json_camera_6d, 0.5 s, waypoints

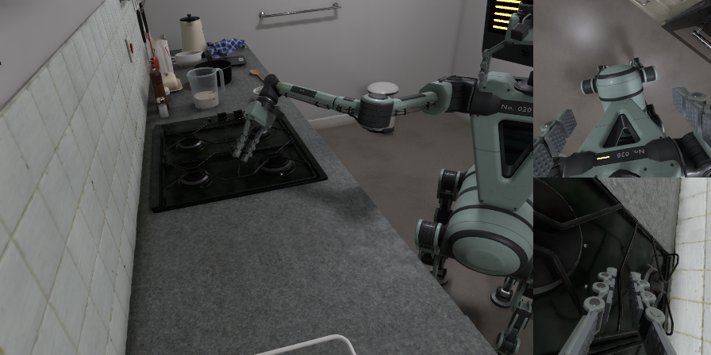R -75 -72 1162, -40 89 -21, -75 -46 -48, 17. L 576 -208 899, 7 84 54, -85 -23 48, 116. Camera 614, -7 -84 -54
{"right": {"position": [-0.075, -0.072, 1.162], "rotation": [0.529, 0.036, -0.848, -0.746, -0.456, -0.485], "gripper": 0.017}, "left": {"position": [0.576, -0.208, 0.899], "rotation": [-0.528, 0.493, -0.692, -0.846, -0.233, 0.479], "gripper": 0.116}}

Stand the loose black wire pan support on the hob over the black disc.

{"right": {"position": [-0.056, -0.150, 1.153], "rotation": [0.534, 0.030, -0.845, -0.749, -0.446, -0.490], "gripper": 0.070}, "left": {"position": [0.576, -0.208, 0.899], "rotation": [-0.528, 0.493, -0.692, -0.846, -0.233, 0.479], "gripper": 0.116}}
